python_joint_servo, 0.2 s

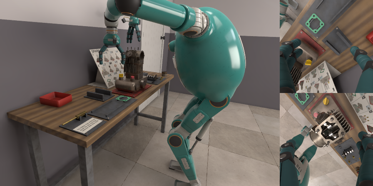R joints 122 48 -72 101 112 -90 125, 433 -11 1023, -7 11 -99, 72 -68 -12, 126, tips 0 -76 146, 12 74 147, -12 74 147. L joints 101 79 -74 114 97 -85 -88, 466 247 912, 0 0 -100, 82 58 0, 103, tips 0 61 146, 12 -60 147, -12 -60 147. Torso joints 419. Base. Camera 40 1098 1063, 27 -90 -33, -95 -30 4
right.servo_j([2.124, 0.841, -1.252, 1.767, 1.948, -1.567, 2.184])
right.gripper.move(0.126)
right.move_thumb(0.000, -0.076, 0.146)
right.move_index(0.012, 0.074, 0.147)
right.move_middle(-0.012, 0.074, 0.147)
left.servo_j([1.759, 1.385, -1.290, 1.984, 1.696, -1.477, -1.529])
left.gripper.move(0.103)
left.move_thumb(0.000, 0.061, 0.146)
left.move_index(0.012, -0.060, 0.147)
left.move_middle(-0.012, -0.060, 0.147)
torso.move(0.419)
base.move(0.000, 0.000, 0.000)

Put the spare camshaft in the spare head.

right.servo_j([2.127, 0.839, -1.252, 1.771, 1.948, -1.566, 2.191])
right.move_middle(-0.012, 0.074, 0.146)
left.servo_j([1.758, 1.391, -1.289, 1.991, 1.696, -1.475, -1.528])
left.move_middle(-0.012, -0.059, 0.147)
base.move(-0.034, 0.019, -0.029)
